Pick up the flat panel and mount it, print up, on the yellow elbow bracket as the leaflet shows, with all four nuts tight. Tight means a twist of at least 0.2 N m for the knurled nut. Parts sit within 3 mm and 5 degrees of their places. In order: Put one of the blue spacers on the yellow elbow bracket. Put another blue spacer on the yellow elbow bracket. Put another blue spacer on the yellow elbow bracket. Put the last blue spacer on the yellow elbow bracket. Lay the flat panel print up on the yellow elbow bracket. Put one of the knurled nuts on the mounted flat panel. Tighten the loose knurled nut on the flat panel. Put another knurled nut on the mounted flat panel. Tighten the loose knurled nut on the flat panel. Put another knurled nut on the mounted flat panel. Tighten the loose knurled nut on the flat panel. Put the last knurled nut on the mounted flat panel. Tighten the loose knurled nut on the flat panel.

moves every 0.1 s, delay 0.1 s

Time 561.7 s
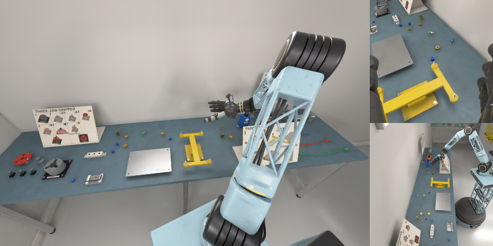C542 R546643438411539525532514594152t500408676i530590678m500590678r470590678e581530348

hold
Ri500503499r500503499
Ri500513494r500513494
Ri500520490r500520490
Ri500528483r500528483
Ri500521485r500521485
Ri500511491r500511491
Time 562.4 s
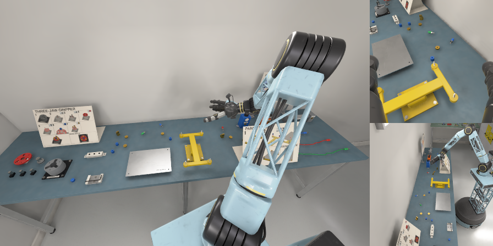C542 R546643438411539525532514594152t500407676i530619662m500590678r470619662e581530348

Ri500505496r500505496
Ri500503497r500503497
Ri500507494r500507494
R496503501503495496500t500504500m500497500
R489507503508488489500t500507500m500493500
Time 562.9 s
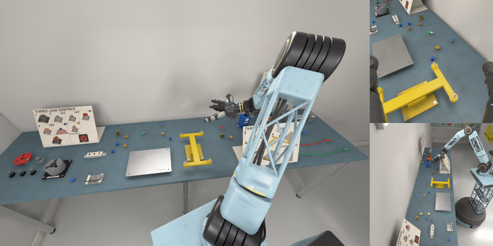C542 R546643438412541524530511595152t500408676i530622659m500589678r470622659e580530348

R480512505513480482500t500510500m500490500
R473516506516472477500t500510500m500490500
R470519507518465476500t500510499m500490499
R469520509518461478500t500508499m500490499
R469520509517459481500t500507500m500490500
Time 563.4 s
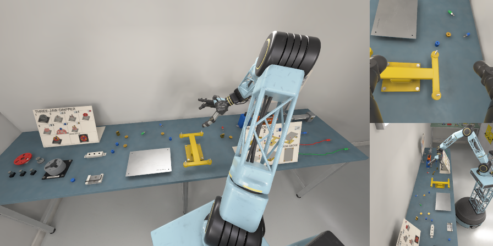C542 R533653441426567496478481596126t500423676i530625657m500572678r470625657e569532356

R468520508515458483500t500506500m500490500
R468521507514457486500t500507500m500489500
R467521507513456488500t500508500m500489500
R468521506512455490500t500508500m500489500
R468520506511454491500t500508500m500489500
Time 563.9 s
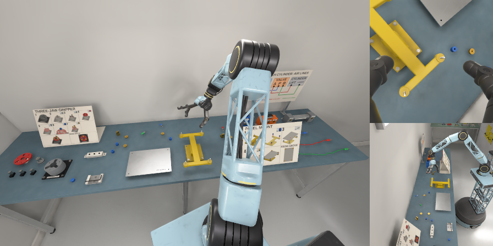C542 R519663443455585472418474552103t500432676i530625657m500558678r470625657e556538366

R468520506511454492500t500508500m500488500
R469520505511454492500t500509499m500488500
R469520504511454492500t500509499m500488500e459508508
R469520503510454493500t500509500m500488500e460507505
R469520503509453495500t500509500m500488500e465506503
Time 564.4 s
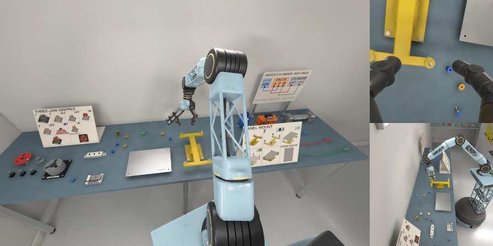C542 R503675447498595469409486461071t500445676i530625657m500539678r470625657e534546375

R471520503508453496500t500510500m500495500
R471520503507453496500t500511500m500495500
R471520502506453497500t500512500m500498500
R471520501506453497500t500512500
R473520501506453497500t500503500m500499500
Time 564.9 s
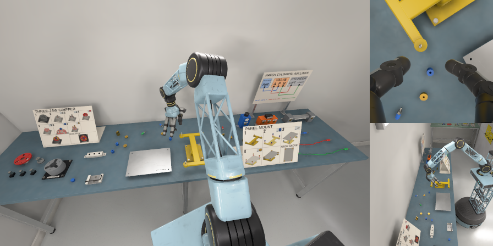C542 R490684449521597487461496408050t500458676i530625657m500531678r470625657e523549376

R474520500506453495500t500505499i500498502m500489497r500498502
R473522500506453494500t500502500i500499500m500499500r500499500
R474526501505454492500t500505500m500502501
R475532501504455489500i500501499r500501499
R480535500504464490500t500504499i500503497m500495498r500503497
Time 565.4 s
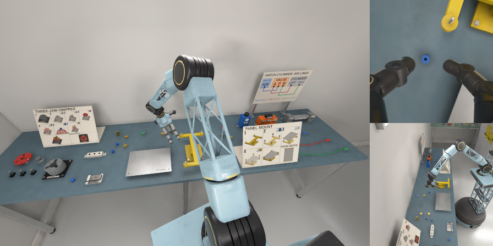C542 R475698451531593521550502414041t500465676i530620661m500529678r470620661e508552375

R486536499503476493500t500502500i500505496m500501500r500505496
R495526499502488496500
R499513499i500505496r500505496
hold
Ri500502498r500502498
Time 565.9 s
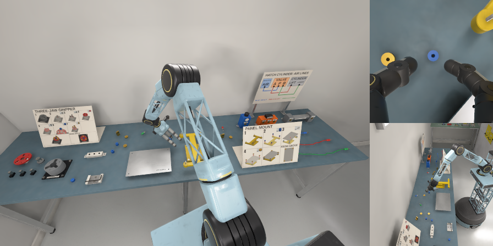C542 R471708452532590530569500428040t500467676i530624657m500530678r470624657e501558377

R501500499500500500500
hold
R502502500t500501500m500498500
R505511503t500500501m500499500
R509522505t500506499i500497503m500490498r500497503
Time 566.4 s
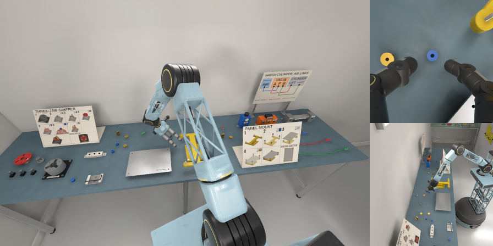C542 R471709452532590530569500428039t500467676i530625657m500529678r470625657e501558377

R509528505t500501500i500499500m500498500r500499500
R507527503t500502500m500499500
R503521502t500501501i500501499m500503501r500501499
R501514501t500501500i500503497r500503497
R500507500t500501500i500503497r500503497
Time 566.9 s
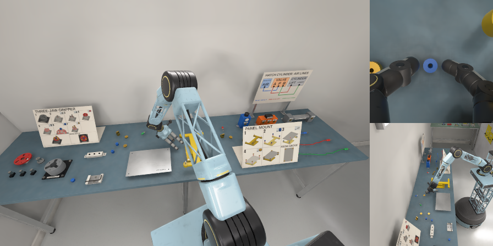C542 R475722454532590530569500428033t500471676i530621660m500527678r470621660e499567381

Ri500505496r500505496
hold
Ri500505496r500505496
Rt500502500m500498500
R501501499t500505500m500494500
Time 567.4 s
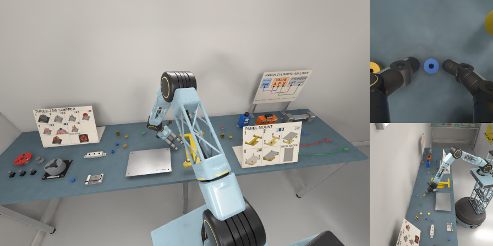C542 R474722454531590531569501428033t500471676i530624658m500527678r470624658e498566381

R501500499t500509500m500491500
Rt500510500m500495500
R501500500t500505500m500495500
Rt500500499m500498500
Rt500502499i500498502m500493498r500498502
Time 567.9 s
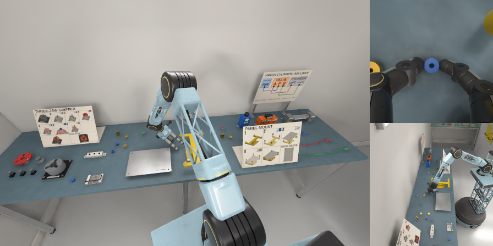C542 R475722454532590531569500428019t500478676i530625657m500520679r470625657e498566381

Rt500505498i500495505m500489496r500495505
R500497500t500505499i500493506m500491497r500493506
R500489500t500503499i500492507m500496498r500492507
R500479500i500493505r500493505
R500474500
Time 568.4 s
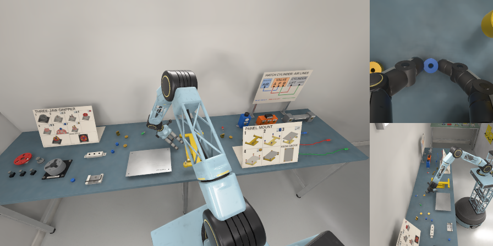C542 R475718454532590530569500428018t500477676i530616665m500519678r470616665e500564380

R500476500i500497502r500497502
R500486500i500495503r500495503
hold
hold
Ri500497502r500497502
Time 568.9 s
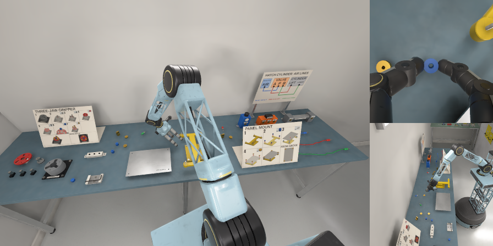C542 R475711454532590530569500428018t500478676i530610668m500519678r470609668e502559378

R501497499501502501500
R502488498503510504500
R504478497505519508500
R507473496508530513500m500495498
R509475495509538517500t500504499i500498501m500494498r500498501
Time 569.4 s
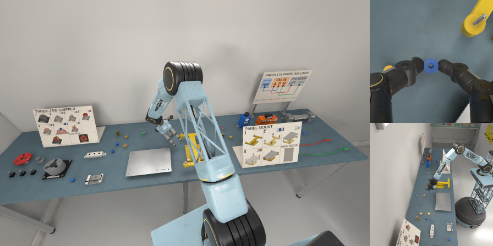C542 R476704452529591529548513413018t500478676i530607670m500519678r470607670e504553374

R509479494510542518500i500495503m500493498r500495503
R509481494509544517500t500505498i500493504m500491497r500493504
R508482493508544517500t500506498i500493504m500490497r500493504
R509483494507544517500t500507498i500494503m500490497r500494503
R510484494506544517500i500496502r500496502
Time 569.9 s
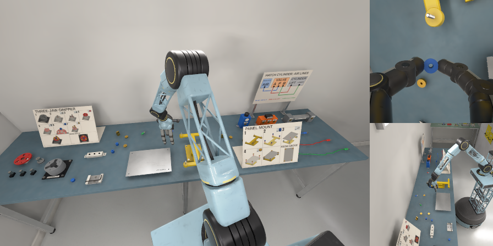C542 R480694449521594526467531411017t500478675i530599674m500518677r470599674e506542366

R511485494506544516500i500496501m500490497r500496501
R511485494505544516500i500497501m500489496r500497501
R512485493504544517500
R514486494503545517500
R515486494502544517500
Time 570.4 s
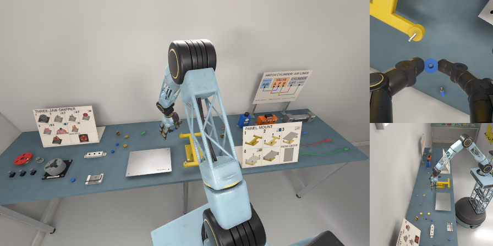C542 R486686446510597522407517468016t500478676i530595676m500518678r470595676e510534359

R516487494502544518500
R519489493501544519500
R519491494500543519500
R518494495499543519500
R516496496498544519500
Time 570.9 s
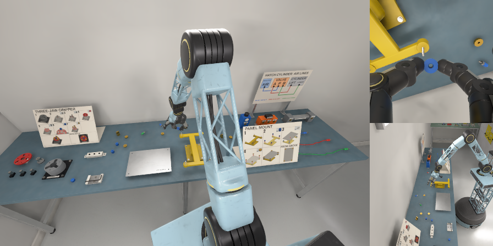C542 R493682443496597522408488538016t500478676i530595676m500518678r470595676e518528354

R515499496497544519500
R513500498497543518500
R512501499496543518500
R511503498494544518500
R511504499494544518500
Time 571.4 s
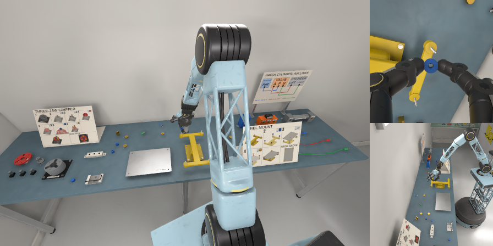C542 R500681442483595526471470591016t500478676i530595676m500518677r470595676e528525353

R510505500493543518500
R509506500492542519500
R508509502492542519500
R506513503492539518500
R501517505493530514500
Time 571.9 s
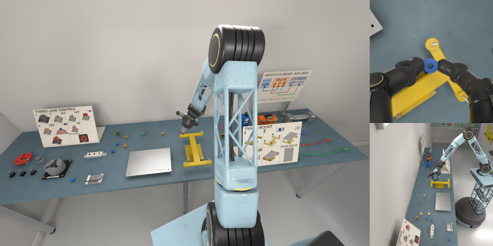C542 R505686442472591530557490581016t500478676i530595676m500518677r470595676e539528357

R499518506495520510500
R498511505498510505500
hold
hold
R499500499t500505498m500494498
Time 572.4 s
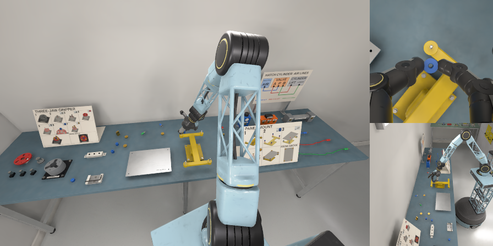C542 R504690444470590532572499569016t500478676i530595676m500518677r470595676e544532361

R498501502t500503499i500504498m500497499r500504498
R492502509i500507497r500507497
R486504515i500509496r500509496
R485510515i500507496r500507496
R490515511500500500500
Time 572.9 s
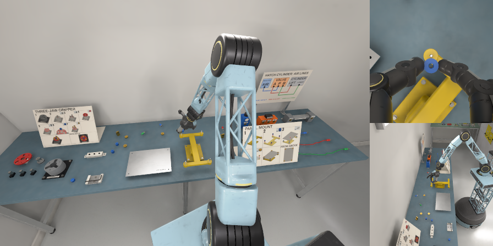C542 R500692448470590532572500569017t500478676i530603673m500519678r470603673e541533363

R496515505i500503498m500495499r500503498
R499514501
R500513500
R500514500
R500514500
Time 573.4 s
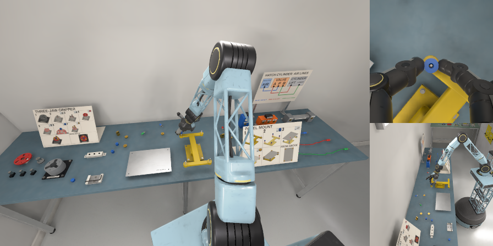C542 R499700450470590532572500569017t500478676i530606670m500519678r470606670e542540370

R500513500
R500508500
hold
hold
Rt500502499m500497499
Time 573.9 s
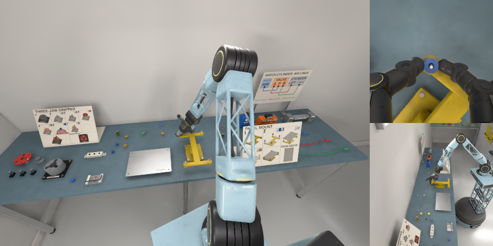C542 R499704450470590532572500569017t500478676i530606670m500519678r470606670e545543373

Rt500501500m500499500
Rt500499500m500501500
hold
Rt500499500m500501500
Rt500498500m500501500
Rt500496500m500503500
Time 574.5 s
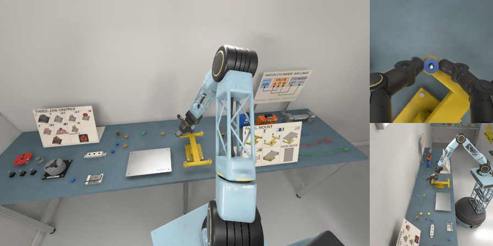C542 R499704450470590532572500569020t500477676i530606670m500521678r470606670e545543373

Rt500493500i500507496m500507500r500507496
Rt500491500i500512492m500509500r500512492
Rt500494500i500513490r500513490
Ri500510492r500510492
Ri500507494r500507494
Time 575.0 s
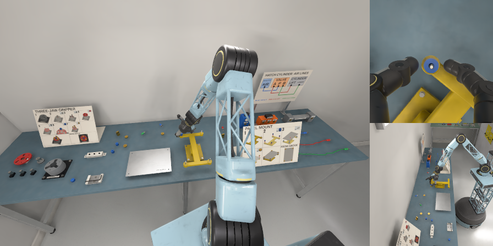C542 R499704450470590532572500569038t500468676i530618662m500529678r470618662e545543373

Ri500505496r500505496
hold
R498497500
R493485499
R483475498500501500500
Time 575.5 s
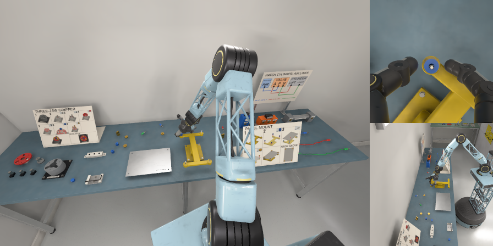C542 R497702450470590532572500569039t500468676i530625657m500530678r470625657e543542371

R465474496500502500500
R448482495501502500500
R438492495501502500500
R436498494501502500500
R436501494501503501500
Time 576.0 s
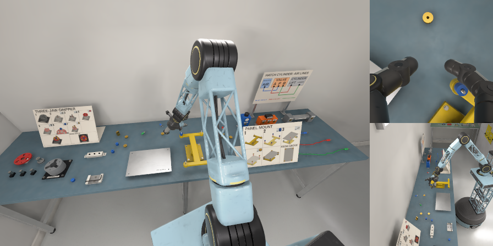C542 R472694448470589534575500567039t500468676i530625657m500530678r470625657e520537365

R436503494e454508494
R437503494501502500500e454509493
R436503494501502500500e452510490
R435502495502503501500e450511487
R436503494501503501500e448513484
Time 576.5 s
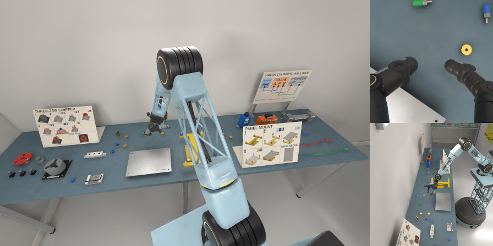C542 R439695445471589536577500563039t500468676i530625657m500530678r470625657e495542360

R435503494501503501500e448515482
R434502494502503501500e449517481
R433503493502503501500e450519480
R433503493e449522477
R433503494501503501500e447526474
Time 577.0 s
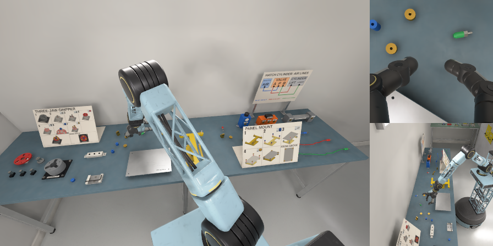C542 R405697442471588538580500560039t500468676i530625657m500530678r470625657e469551350

R433504494501503501500e448529472
R435508494502503501500e451534474
R439515495
R452522496502502501500
R470527498
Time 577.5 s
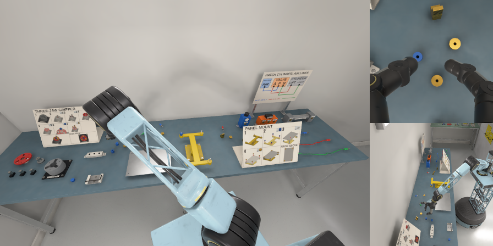C542 R373702439472587541583500556039t500468676i530625657m500530678r470625657e446569339

R487521499
R497510500
hold
hold
R501500501
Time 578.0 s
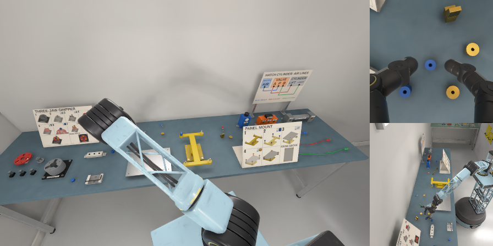C542 R369708439472586542583500556039t500468676i530625657m500530678r470625657e442574339

hold
hold
R501499501
hold
hold
hold
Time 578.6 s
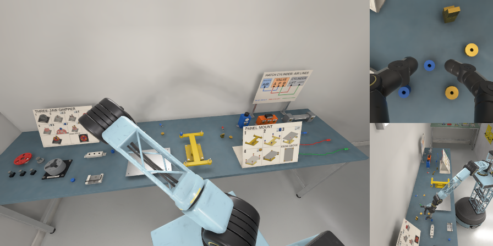C542 R369708439472586542583500556039t500468676i530625657m500530678r470625657e442574339

R500511499t500502500m500497500
R499523499m500496499
R499530499t500507498i500496504m500488496r500496504
R499527499t500502500i500501500m500499500r500500501
R500519499t500504499i500498501m500494499r500498502
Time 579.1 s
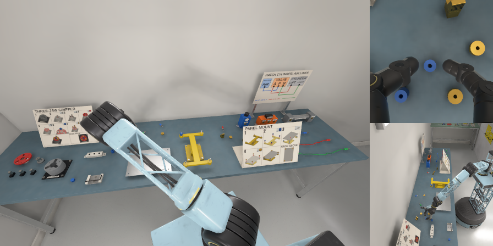C542 R369716439472587541583500556032t500470676i530624657m500525677r470624657e441579340

R500514499t500499501i500501499m500504502r500501499
R500508500i500502498
Rr500502498
Ri500504496m500502500
Rt500498501
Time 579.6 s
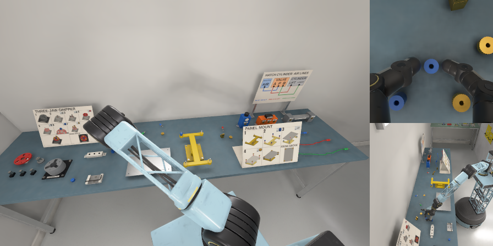C542 R369722439472586542583500556030t500472675i530622660m500526678r470623659e440584342

Rt500500501i500503497m500498500
R501501500t500504500i500503497m500494500
Rm500495500
R501501500t500505500m500495500
Rt500504500m500495500
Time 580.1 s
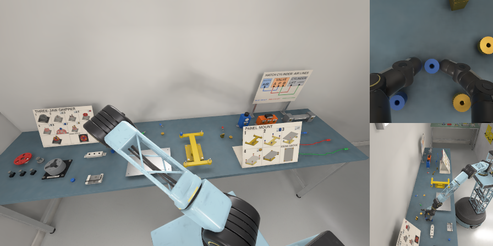C542 R369721439471586542583500556024t500474676i530621660m500522678r470622659e440583342

Rt500504500m500495500
Rt500505500
Rt500502499i500503497m500497498r500502498
R501499500t500504498i500501499m500492497r500499500
R501491500t500507497i500497503m500488495r500495504
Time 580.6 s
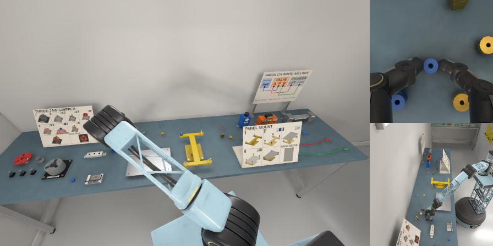C542 R369721438472586542583500556018t500477676i530620661m500518678r470621660e440583342

R501481500t500506498i500494505m500491497r500493506
R500474500t500503499i500493505m500494498r500495504
R500475500t500502500i500496503m500496499r500498501
R500485500r500500499
Ri500499501
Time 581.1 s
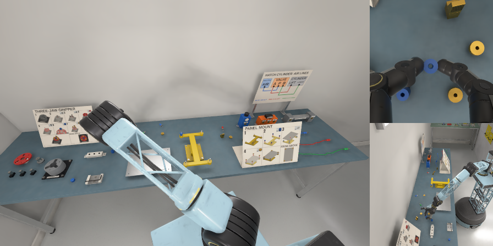C542 R369711439472586542583500556018t500477676i530613667m500518678r470610669e441576339

R501500500t500503499i500499500
Ri500501499m500495498r500506496
hold
hold
R500500500
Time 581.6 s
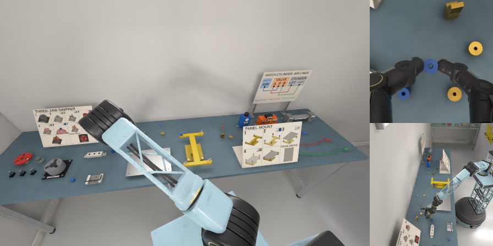C542 R369711438472586542583500556017t500477676i530610669m500518678r470613667e441576339

hold
hold
R510489500500501500500
R522478499500503500500
R540471499499504500500t500504499m500494498
R553473499499505499500t500503499m500495498
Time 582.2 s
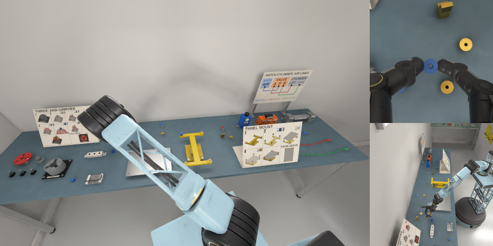C542 R377704438473586542585500553017t500477676i530610669m500518678r470614666e446567338

R561477500499506499500t500504499m500493498
R563480499499506499500t500505499i500503498m500492498r500498501
R565482499498506499500t500506498i500501499m500491497r500497502
R565484500498506499500i500500499m500490496r500496503
R565486499499506499500t500507498i500498501m500489496r500493504
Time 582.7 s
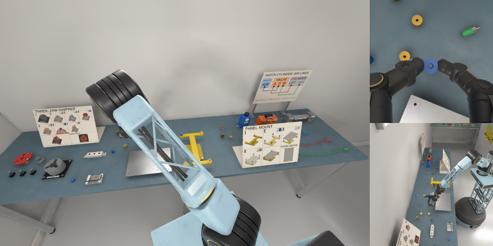C542 R407695438478587544589501545017t500478676i530610669m500518678r470612667e458551338

R566487500499505498500i500494504m500488496r500495503
R566488500499505498500i500492505r500497502
R566489500499505499500i500494504r500495503
R566490499499505499500
R567490501500505499500t500504499i500498501m500492497r500497501
